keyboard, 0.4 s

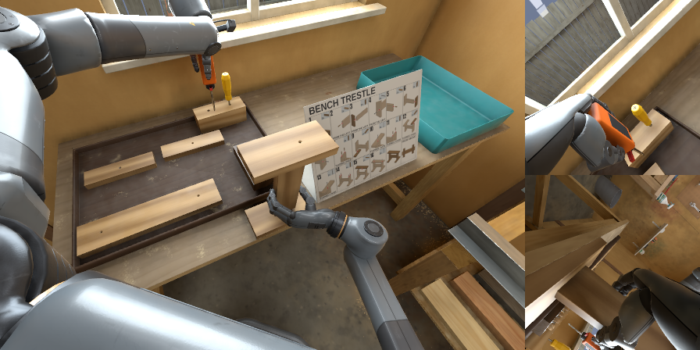R 64 547 345, -43 -1 90, -90 1 -43, 63, tips 17 8 124, 27 87 125, 6 88 124, -16 88 121. L -170 401 702, 0 100 -2, 27 -1 -96, 35, tips 15 -19 123, 26 -70 125, 6 -71 125, -14 -63 121. Base. Camera 1499, 0 80 60, 100 0 0

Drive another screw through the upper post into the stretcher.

R> x15 L> d59 f6 s67 i1 e12 x14 index 1 -1 0
